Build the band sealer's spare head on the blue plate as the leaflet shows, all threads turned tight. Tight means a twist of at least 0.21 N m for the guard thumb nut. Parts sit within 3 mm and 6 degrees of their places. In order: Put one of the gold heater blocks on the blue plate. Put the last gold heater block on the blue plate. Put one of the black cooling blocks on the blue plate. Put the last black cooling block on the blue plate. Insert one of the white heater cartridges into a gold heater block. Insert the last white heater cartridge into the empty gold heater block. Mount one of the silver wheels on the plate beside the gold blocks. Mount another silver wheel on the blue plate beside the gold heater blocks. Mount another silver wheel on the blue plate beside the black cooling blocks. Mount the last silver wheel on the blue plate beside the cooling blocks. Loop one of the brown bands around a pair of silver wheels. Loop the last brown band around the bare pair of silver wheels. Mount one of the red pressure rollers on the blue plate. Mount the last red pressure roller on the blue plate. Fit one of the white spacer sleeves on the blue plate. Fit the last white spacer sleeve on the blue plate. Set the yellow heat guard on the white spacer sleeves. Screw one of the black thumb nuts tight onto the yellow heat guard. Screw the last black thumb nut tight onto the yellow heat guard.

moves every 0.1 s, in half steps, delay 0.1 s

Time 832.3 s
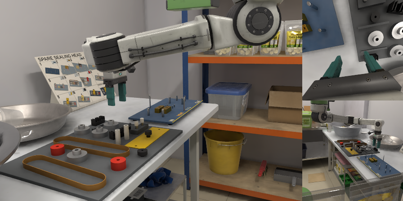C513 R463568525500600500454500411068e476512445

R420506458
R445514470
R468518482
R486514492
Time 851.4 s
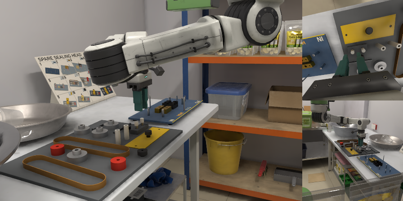C513 R491567496500600501455501411026e479516415

hold
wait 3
R500514500
R502528501
R502536501
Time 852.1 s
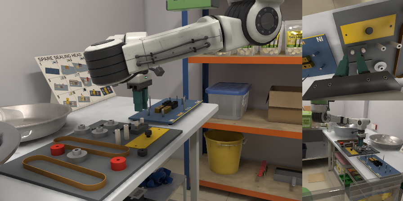C513 R492568496500600500455500411026e479517415

R500538500
R500536500
R502528501
R500514500
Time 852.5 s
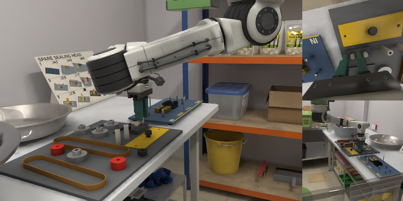C513 R492577496500600500455500411026e480522414

R500504500
hold
R502500501500498500480
hold
hold
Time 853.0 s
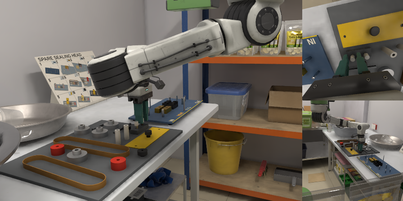C513 R492579496500600500456500410026e480523414

hold
hold
hold
hold
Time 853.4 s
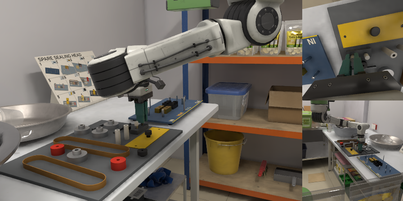C513 R492579496500600500456500410012e480523414

hold
R500480500e495482502
R501462503
R510454522
R524456547
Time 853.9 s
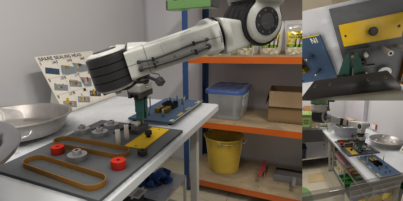C513 R492575496500600500456500410012e479520415

R537464572
R546474591e487484607
R551482600e494484617
R552488602e504490619
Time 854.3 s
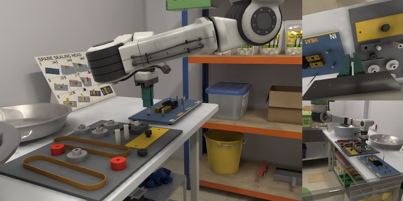C513 R499567511500600500456500410012e476517432

R552494602e514498617
R552496602e520494613
R549502595
R542510581
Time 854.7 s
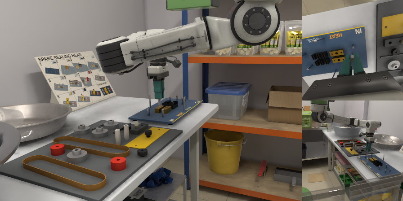C513 R510565533500600500456500410012e478515458

R526522552
R511528524
R504518506
R502506501
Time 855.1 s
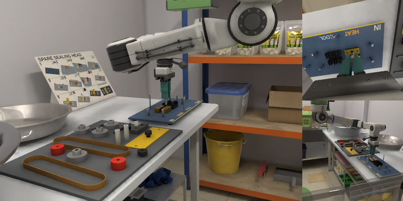C513 R516569546500600500456500410012e483517470

hold
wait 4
R500502500
R497506501
R498508499
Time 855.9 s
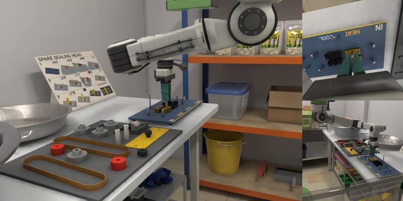C513 R516570546500600500456500410012e483517470

R500508500
R502508501
R500508500
hold
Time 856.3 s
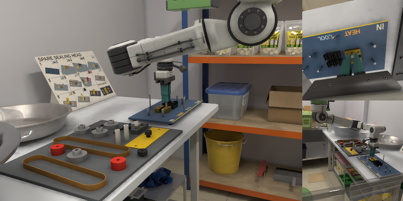C513 R516572546500600500456500410012e483518470

hold
R500504500
R500506500
R500510500
R501512498
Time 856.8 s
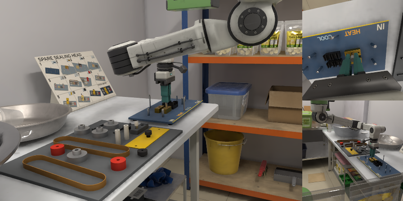C513 R516573546500600500456500410012e483519470

R501512498
R500516500
R500518500
R500518500e502504501
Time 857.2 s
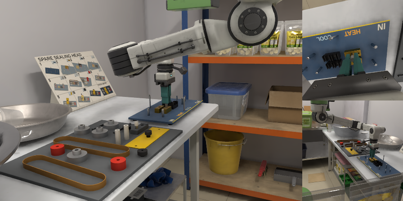C513 R516574546500600501456500410012e483520470

R501518498e502504501
R501518498e501506498
R501520498
R498520499
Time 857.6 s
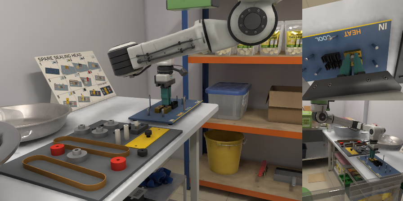C513 R516576546500600501456501410012e483520470

R498518499
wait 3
R501508498
R501502498498500499510
hold
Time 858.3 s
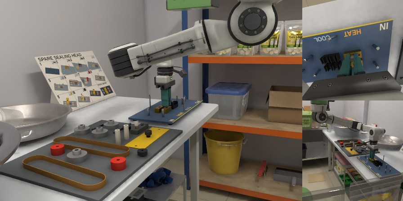C513 R516577546500600501456501410012e483520470

hold
hold
R500500500
hold
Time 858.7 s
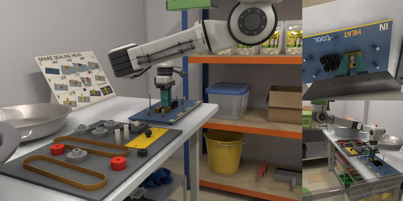C513 R516577546500600500456500410022e484521470

hold
hold
R497480497
R494462489
R480460459
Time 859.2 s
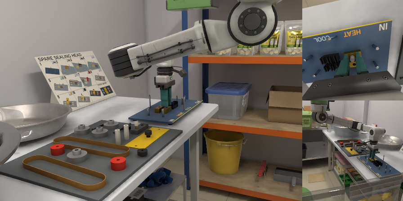C513 R516576546501600500456500410022e483520470

R465470429e471486425
R453478406e469486400
R448482398499500502504e473490389
R446484392e482494384
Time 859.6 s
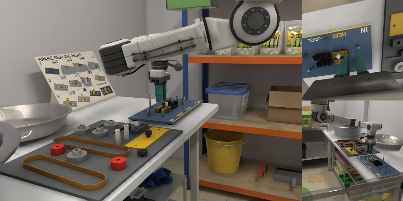C513 R509569532500600500456500410022e478517455

R446486392e490492381
R446486392e498494376
R447488393e508494379
R450492398e515494387
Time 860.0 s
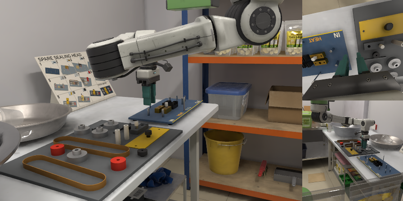C513 R497566509500600500456500410026e476515429

R456498410e521496400
R466508436e520504428
R480516461e514506456
R492512483
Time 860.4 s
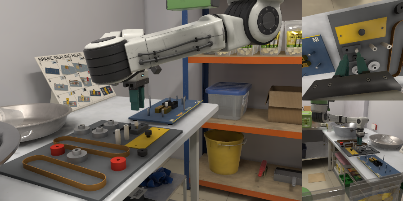C513 R488565489500600500456500410026e480515408

R498504495
hold
hold
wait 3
R500514500
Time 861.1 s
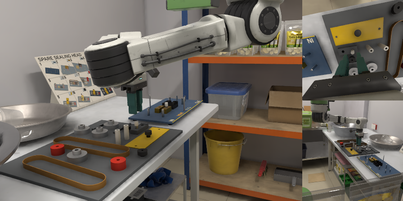C513 R487567487500600500456500410026e481516405

R500530500
R500538500
R502538501
R500534500
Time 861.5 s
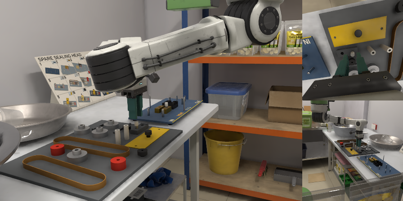C513 R487572487500600500456500410026e482519405

R500528500
R500516500
hold
hold
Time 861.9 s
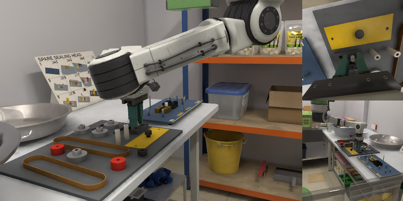C513 R487579487500600500456500410026e483522405

R500498500500500500480
hold
hold
hold
hold
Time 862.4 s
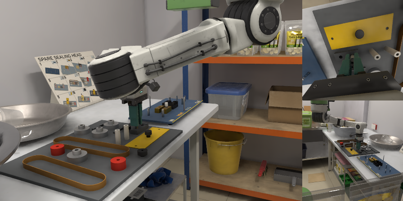C513 R487578487500600500456500410013e483522405

hold
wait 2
R500478500
R501460507e490474509
R515460537e479472539
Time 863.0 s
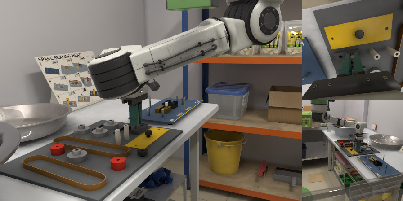C513 R487577487500600500456500410012e483522405

R526468572
R536474600
R541480613
R543484618e489492630
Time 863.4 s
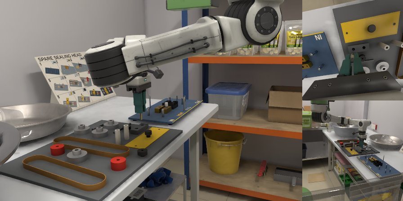C513 R492569501500600499456499410012e478517421

R543484620e497486629
R544486621e507486627
R543490618e518490623
R541496613e524490612
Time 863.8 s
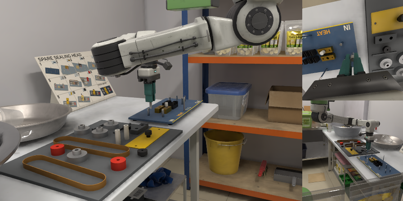C513 R501566527500600499456499410012e477515449

R535504602
R523518568
R512528533
R504522510
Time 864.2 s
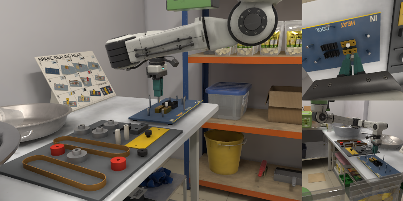C513 R508567548500600499456499410012e482514471

R499508502
hold
hold
hold
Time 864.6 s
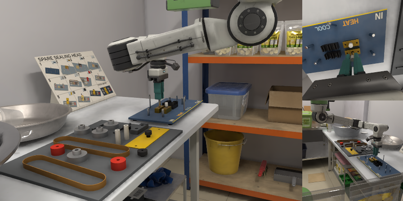C513 R509570550500600500456500410012e483516472

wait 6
R500502500
R500506500
R500508500
R500508500
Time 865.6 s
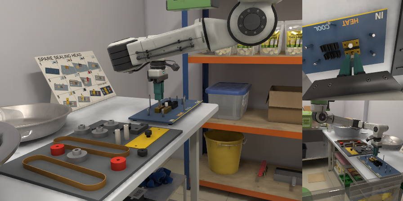C513 R508571549500600500456500410012e483516471

R500508500
R500506500
R500504500
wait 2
R501504498
R501506498
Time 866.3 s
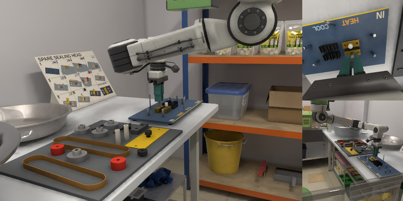C513 R508572550500600500456500410012e483517471

R500510500
R500512500
R500512500
R501516498
